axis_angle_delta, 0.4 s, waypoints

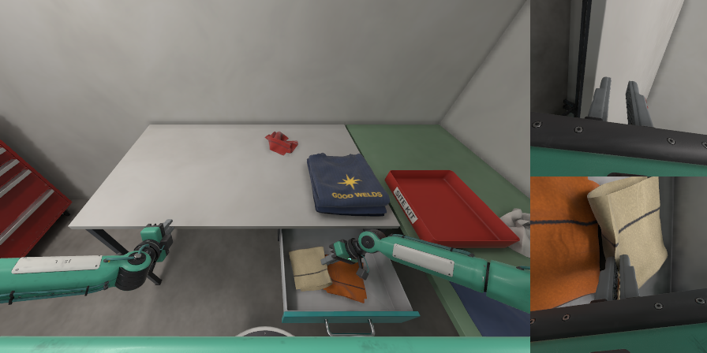R 436 -236 691, -1 58 -81, -1 81 58, 5. L 500 344 851, 89 3 -46, 46 3 89, 20. Base. Head 0 45. Camera 135 0 1469, 71 0 -71, 0 -100 0

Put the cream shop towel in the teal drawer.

right position: -0.1 -0.5 -0.9; rotation: 0.98 -0.21 0.00 2.0; gripper: 0.6
left position: 0.0 0.0 0.0; rotation: -0.07 -0.83 0.55 0.1
base: 0.0 0.0 0.0
head: 0.0 0.1
